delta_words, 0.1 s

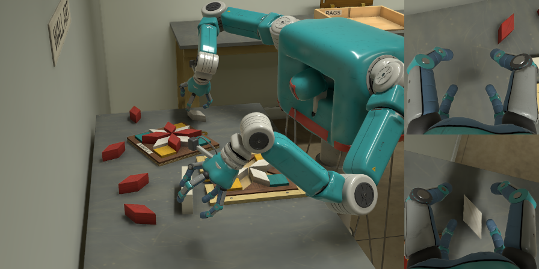R -43 689 1808, -23 82 53, 87 41 -26, 78, tips 0 -46 123, 45 0 123, 0 46 123, -46 0 123. L -30 623 1013, -64 77 5, -50 -46 74, 75, tips 0 45 123, 44 0 123, 0 -44 123, -44 0 123. Base. Camera 759, -1 42 91, 100 2 0

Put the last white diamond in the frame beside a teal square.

R right 1 down 6 away 3 cw 2 open 1t500500500i500500500m500500500r500500500 L right 0 open 1t500500500i500500500m500500500r500500500 B500500500
